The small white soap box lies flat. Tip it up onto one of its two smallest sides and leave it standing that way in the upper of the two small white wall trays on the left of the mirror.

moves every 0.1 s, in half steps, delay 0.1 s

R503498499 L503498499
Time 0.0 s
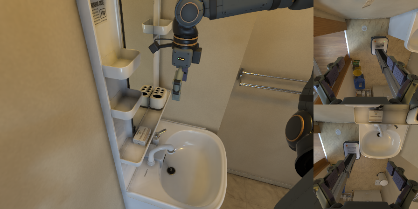C539 R519576367500600500529500596106e599508355 L470577206500600500529500596106e543508171

hold
R502498505499502502500
R498498512497506505500
R493496526497512510500
R490496538495518513500
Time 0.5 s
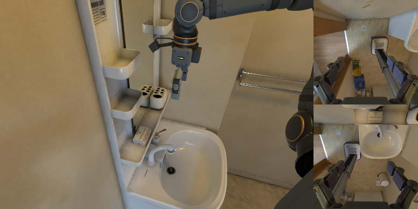C539 R519576368498600499531501595106e600509356 L470577206500600500529500596106e543508171

R489496549493524517500
R486500558489528519500
R484506569487534520500
R484516578484540521500
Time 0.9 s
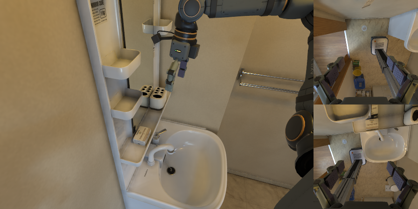C539 R516576377487599494544511589106e603516365 L470577206500600500529500596106e543508171

R485526583481544521500
R485540588479548520500
R485554588474552518500
R484570585471556516500
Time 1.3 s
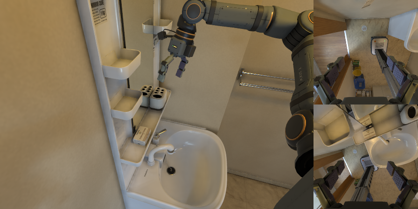C539 R513582393472595487564528571106e607534378 L470577206500600500529500596106e543508171

R484586578468558512500
R482602568466558508500
R483614555464556503500e484640521
R483622539462554499500e476640510
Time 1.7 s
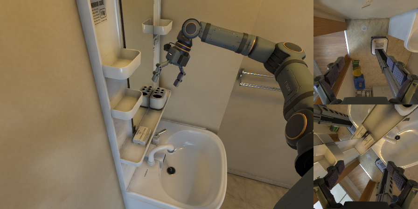C539 R509598407460589479581545537106e606558386 L470577206500600500529500596106e543508171

R481626521461550496500
R478628506463546493500
R479624493465540492500
R479614481469534490500
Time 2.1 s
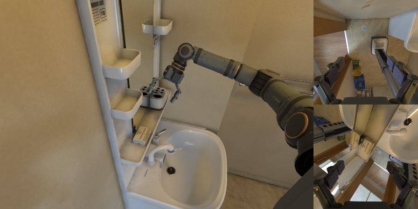C539 R505620411454584470588548500106e601582387 L470577206500600500529500596106e543508171

R481600476474530490500
R483582472478524490500
R487564474482518492500
R491544479487512495500
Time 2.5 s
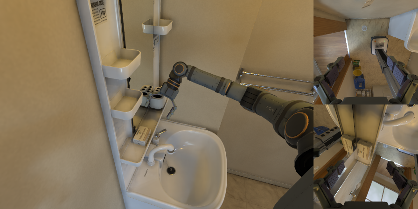C539 R501638408453581464588541477106e596597383 L470577206500600500529500596106e543508171

R496524486493506496500
R499508493
hold
hold
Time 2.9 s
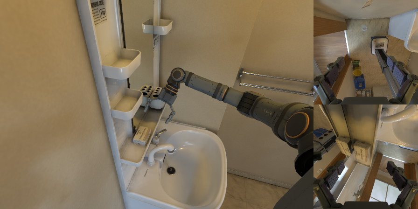C539 R500643406454580462588537471106e594602381 L470577206500600500529500596106e543508171

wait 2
R505496496
hold
R505496496
hold
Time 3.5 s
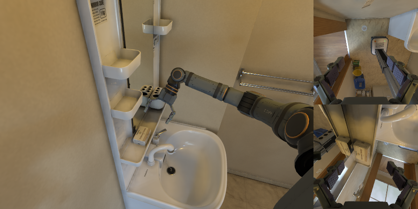C539 R500643406454580462588537471106e594602381 L470577206500600500529500596106e543508171

hold
R493504508500500500460
R483512518500500500460
R475520525500498500460
R472524526
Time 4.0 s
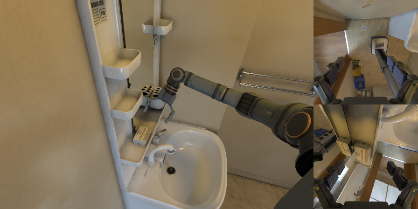C539 R499644407454580462588537471106e591604381 L471577206500600500529500596106e543508171

R474528522502498501460
R479534518502498501460
R485538510502498501460
R488542505503500499461
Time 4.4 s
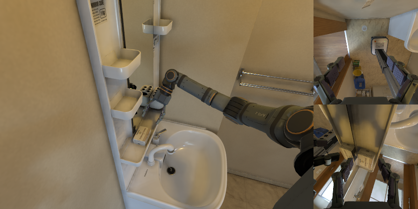C539 R494649412454580461589537473063e580607378 L470577206500600500529500596106e543508171

R490540494503502499500
R490536481
R489524462500504500500
R487510445500506500500
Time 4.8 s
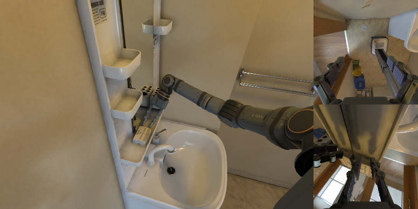C539 R492656412454580461589537473024e575610375 L470577206500600500529500596106e544508171

R487500433500508500500
R487496429500508500500
R487496426499508502500
R486496430499506502500
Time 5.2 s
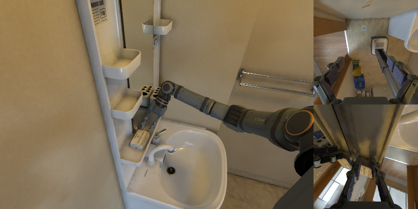C539 R489658401453581464588537469024e582614373 L470577206500600500529500596106e543508171

R488498436499506502500
R492494449
R502478469
R511458485498502499540
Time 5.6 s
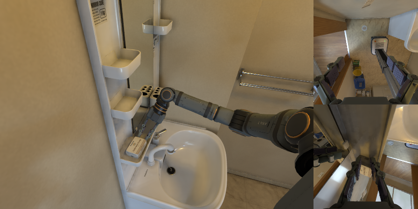C539 R486658390451580466586538466024e586617371 L470577206500600500529500596106e543508171

R511450481496504491540
R503456465491508483540
R487474454487510479540
R472488452488512477533
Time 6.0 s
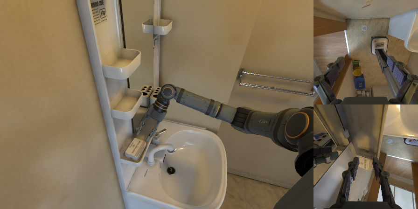C539 R488651386454582465587533463045e588615373 L471577206500600500529500596106e543508171

R467496461490512481500
R472496473493510484500
R485496485
R497496494
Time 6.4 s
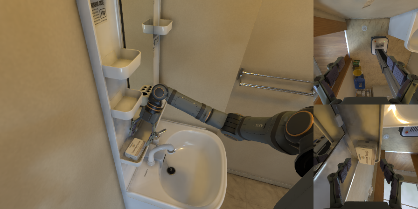C539 R482650379462584463587519455078e577620368 L470577206500600500529500596106e543508171

hold
hold
hold
hold
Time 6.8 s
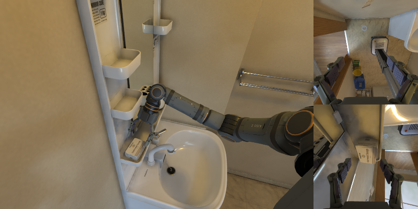C539 R482649378462585462587518454077e575620367 L471577206500600500529500596106e544508171

hold
R500498500
hold
R503498499
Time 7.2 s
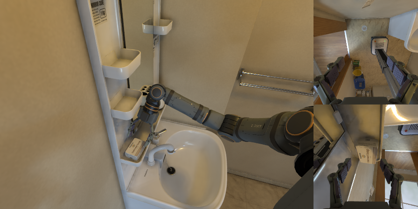C539 R481650379463585462587518454077e575620367 L470577206500600500529500596106e543508171

hold
R503500499
hold
hold
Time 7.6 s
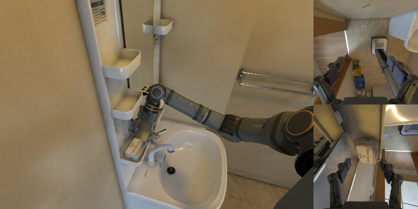C539 R481650379462585462587518454077e575620367 L470577206500600500529500596106e544508171

R499514497
R499530497500502500500
R497540496
R497538496
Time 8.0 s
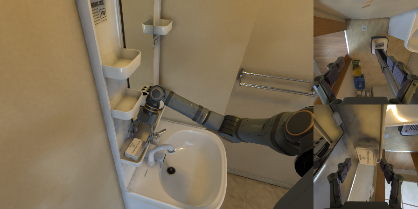C539 R481652379462585462587518454077e575621366 L470577206500600500529500596106e543508171

R499524497
hold
hold
R503498499500502500475
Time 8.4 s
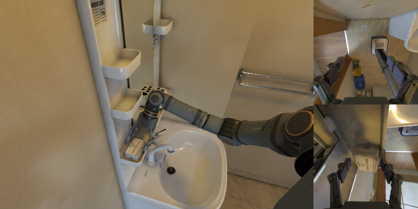C539 R480658378462585463586518453078e574622365 L470577206500600500529500596106e544508171

hold
hold
hold
hold
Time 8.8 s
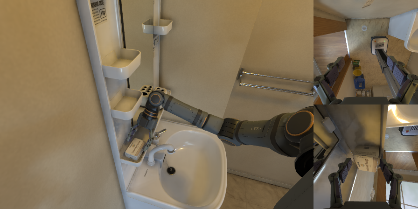C539 R480658378462585463586518452072e574622365 L470577206500600500529500596106e544508171

hold
hold
hold
hold
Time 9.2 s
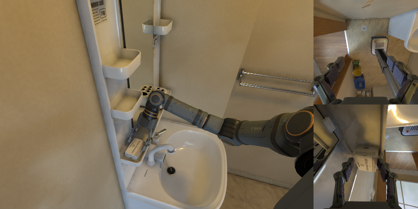C539 R480657378462585463586518452063e574622365 L470577206500600500529500596106e543508171

hold
R510476494502496501500
R519454490503492504500
R538438482509482508500
R556434474514472512500
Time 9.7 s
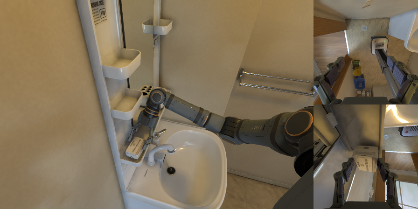C539 R482653378462585463587520455063e576622366 L470577206500600500529500596106e543508171

R571420464521460516500
R578404459524452518500
R572384458526446519500
R561372461529444518500
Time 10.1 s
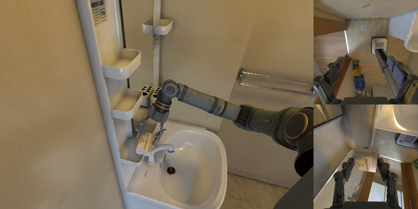C539 R494639372462586466592533480063e591613375 L471577206500600500529500596106e544508171

R547366462532442516500
R539364462533442514500
R534364464535444515500
R532362468538446519500
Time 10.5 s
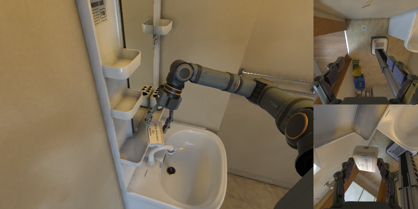C539 R501615365464589471588542520063e600590385 L470577206500600500529500596106e543508171

R526360482540450523500
R518354496539454529500
R511352509538458535500
R507352513538460539500
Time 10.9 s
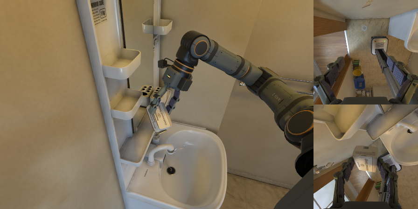C539 R505590362458589481571545555063e598581388 L470577206500600500529500596106e543508171

R506350517537462541500
R504348518536462543500
R501348519536464546500
R494352519537466548500
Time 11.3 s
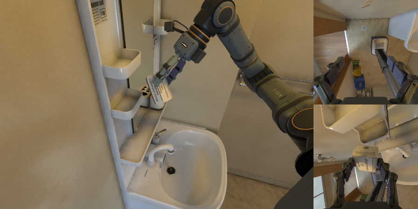C539 R506564366441580488543544579063e594577388 L471577206500600500529500596106e543508171

R487352520537466548500
R475356520537466548500
R448380523536468543500
R420416528536470538500
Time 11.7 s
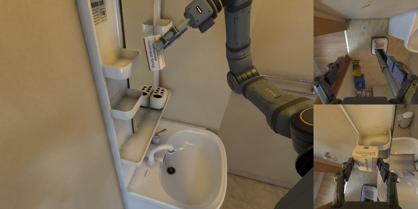C539 R503539370423562489513532594063e579578388 L471577206500600500529500596106e543508171

R399462528532474529500
R397496529527480522500
R416512524519486515500
R442514518515492511500
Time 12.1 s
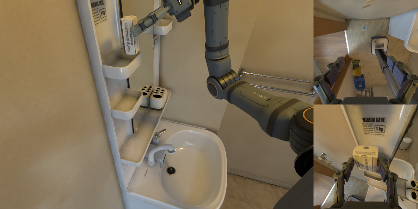C539 R485533375415551486494516599063e560580382 L470577206500600500529500596106e543508171

R472506509
R492502502
hold
hold
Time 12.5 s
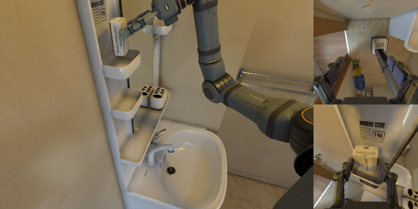C539 R480534377414549487491511599063e557582380 L470577206500600500529500596106e544508171

hold
R500520500
R497542501
R499558502
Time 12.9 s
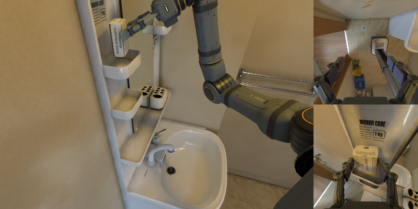C539 R479536377414549487491511599063e557583380 L470577206500600500529500596106e544508171

R502556501 L505498498
R504544500
R504532497
R504516497
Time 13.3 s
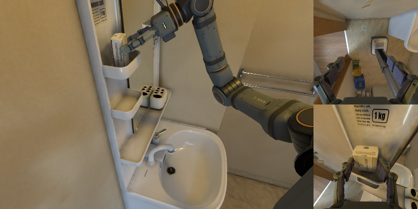C539 R479546378414549487491511599063e568588383 L471577206500600500529500596106e544508171

R503506495
hold
hold
hold
R503502499500500500515
